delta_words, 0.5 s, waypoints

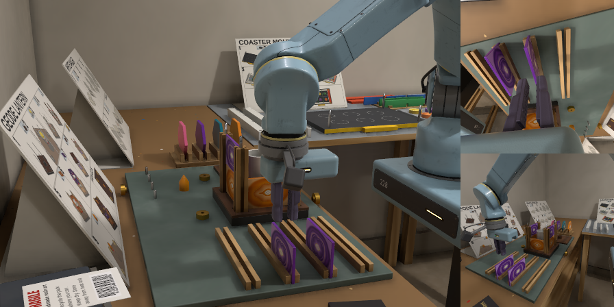R 74 294 681, 0 100 1, -96 0 -26, 12. Base. Camera 406, 0 29 96, 100 0 0

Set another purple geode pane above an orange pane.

R down 12 near 2 tipaway 0 B500500500
